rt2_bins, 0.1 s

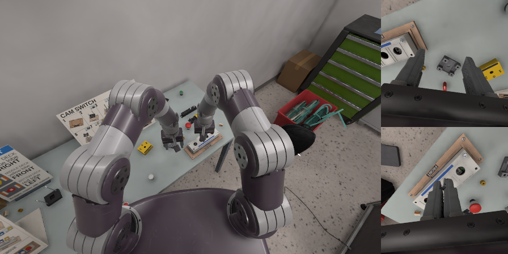R 453 -129 144, 0 -1 -100, 9 100 -1, 7. L 416 24 152, 1 -1 -100, -2 100 -1, 64. Base. Camera 14 -8 891, 56 -7 -82, -12 -99 0

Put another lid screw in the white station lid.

0 128 142 122 127 127 133 255 126 146 136 128 128 128 80 128 128 128
